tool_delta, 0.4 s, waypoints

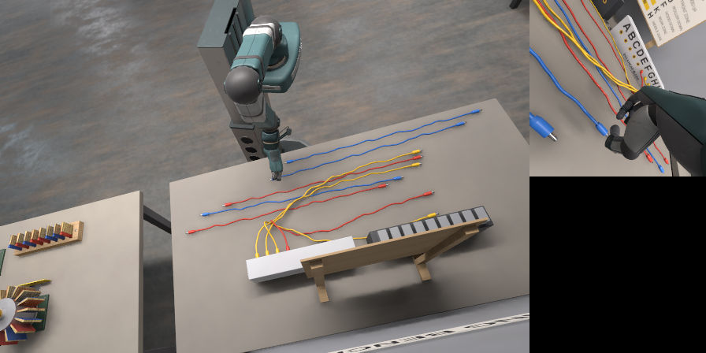R -170 1135 562, -26 96 -6, 21 0 -98, 6, tips 17 32 106, 18 62 108, 6 43 74. Base. Camera 2004, -17 89 43, 98 18 0

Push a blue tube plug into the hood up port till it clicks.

R521501534501499500499t500500500i500500500m500500499 B500500500
